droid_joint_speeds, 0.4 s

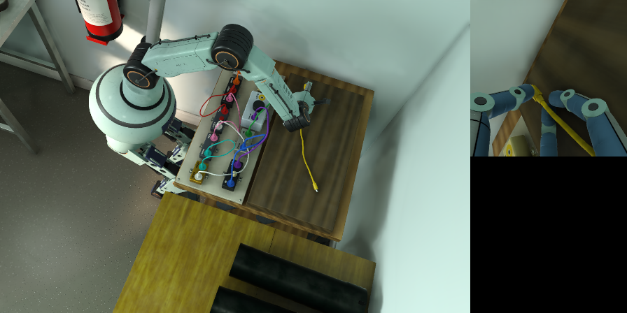R joints 1 35 95 69 63 44, 516 197 849, 5 83 -55, -3 -55 -83, 16, tips 0 -28 147, 8 4 146, -10 6 147. Torso joints 156. Base. Camera 440 -784 2196, -7 43 -90, 95 31 8

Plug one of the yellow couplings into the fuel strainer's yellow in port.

[0.00, 0.00, 0.00, 0.00, 0.00, 0.01, 0.92, 0.000, 0.016, 0.000, 0.000, 0.000, 0.000, 0.000, 0.000, 0.000, 0.000, 0.000, 0.000, 0.000]
